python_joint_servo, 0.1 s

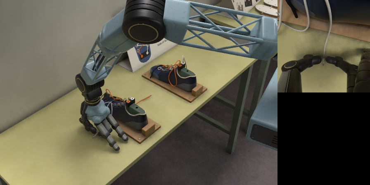R joints -30 73 -26 84 47 35 163, 769 164 3, -1 0 -100, -100 4 1, 11, tips 0 -18 157, 30 122 159, 0 16 160, -30 123 159. Torso joints 693. Base. Camera 60 969 1087, 41 -66 -63, -86 -52 -2
arm.servo_j([-0.524, 1.272, -0.449, 1.461, 0.818, 0.616, 2.839])
arm.gripper.move(0.011)
arm.move_thumb(0.000, -0.018, 0.157)
arm.move_index(0.030, 0.122, 0.159)
arm.move_middle(0.000, 0.016, 0.160)
arm.move_ring(-0.030, 0.123, 0.159)
torso.move(0.693)
base.move(0.000, 0.000, 0.000)

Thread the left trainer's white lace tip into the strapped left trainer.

arm.servo_j([-0.523, 1.277, -0.448, 1.459, 0.818, 0.617, 2.839])
arm.gripper.move(0.004)
arm.move_thumb(0.000, -0.015, 0.157)
arm.move_index(0.030, 0.125, 0.156)
arm.move_middle(0.000, 0.011, 0.160)
arm.move_ring(-0.030, 0.125, 0.156)
